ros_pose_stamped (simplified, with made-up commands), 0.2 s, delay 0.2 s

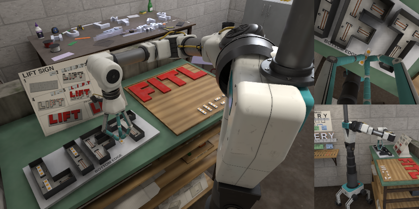R 420 -176 938, 0 0 -100, -56 -83 0, 4, tips 0 -11 198, 4 5 198, -6 5 198. Base. Camera 98 352 1549, 23 -76 -60, -96 -27 -3
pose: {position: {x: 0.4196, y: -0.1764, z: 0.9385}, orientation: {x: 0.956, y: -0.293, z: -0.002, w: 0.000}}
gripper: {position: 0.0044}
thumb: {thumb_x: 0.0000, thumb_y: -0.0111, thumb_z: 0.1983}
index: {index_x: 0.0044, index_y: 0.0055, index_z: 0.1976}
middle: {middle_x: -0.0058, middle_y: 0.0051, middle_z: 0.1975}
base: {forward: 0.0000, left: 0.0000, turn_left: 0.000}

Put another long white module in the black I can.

pose: {position: {x: 0.4857, y: -0.1053, z: 0.9386}, orientation: {x: 0.959, y: -0.285, z: 0.003, w: 0.000}}
gripper: {position: 0.0000}
thumb: {thumb_x: 0.0000, thumb_y: -0.0040, thumb_z: 0.1959}
index: {index_x: -0.0014, index_y: -0.0004, index_z: 0.1946}
middle: {middle_x: -0.0015, middle_y: 0.0008, middle_z: 0.1955}
base: {forward: 0.0000, left: 0.0001, turn_left: 0.000}
